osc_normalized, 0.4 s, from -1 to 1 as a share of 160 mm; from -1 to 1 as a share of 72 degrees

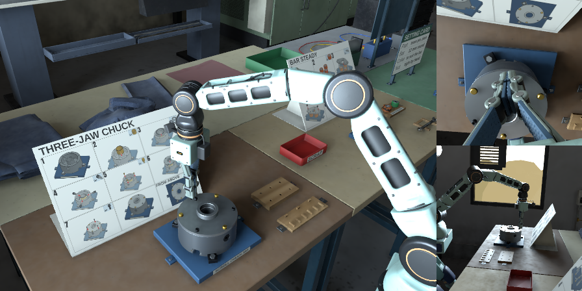R 602 93 129, -1 0 -100, 14 -99 -1, 0. Camera 69 690 805, 50 -67 -55, -79 -61 3

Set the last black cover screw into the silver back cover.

[-0.018, 0.001, 0.070, 0.000, 0.001, -0.190, 1.00]
